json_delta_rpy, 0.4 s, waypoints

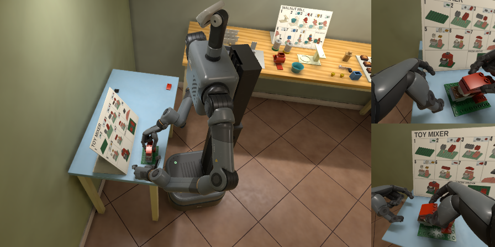R 359 85 109, 15 58 -80, 92 -37 -10, 15, tips 17 25 124, 25 66 125, 6 45 63, -14 43 56. L 401 185 65, -16 -62 -76, -99 12 12, 45, tips 17 -4 122, 27 -88 123, 6 -44 75, -13 -40 67. Base. Camera 399 868 1328, -18 -59 -79, -98 20 7

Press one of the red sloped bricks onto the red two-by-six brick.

{"right": {"position": {"x": -1.0, "y": -1.1, "z": -9.3}, "rotation": {"roll": -0.3, "pitch": 0.4, "yaw": 0.0}, "grip": 0.00, "thumb": {"thumb_x": 4.0, "thumb_y": 30.0, "thumb_z": -11.0}, "index": {"index_x": -2.5, "index_y": -29.1, "index_z": -12.5}, "middle": {"middle_x": 0.0, "middle_y": -1.0, "middle_z": 1.0}, "ring": {"ring_x": 0.0, "ring_y": -1.0, "ring_z": 1.0}}, "left": {"position": {"x": 0.1, "y": 0.0, "z": 0.0}, "thumb": {"thumb_x": 0.1, "thumb_y": 0.3, "thumb_z": 0.5}, "index": {"index_x": -0.2, "index_y": 0.0, "index_z": 0.0}, "middle": {"middle_x": 0.0, "middle_y": 0.0, "middle_z": -0.1}, "ring": {"ring_x": -0.1, "ring_y": 0.0, "ring_z": -0.6}}}
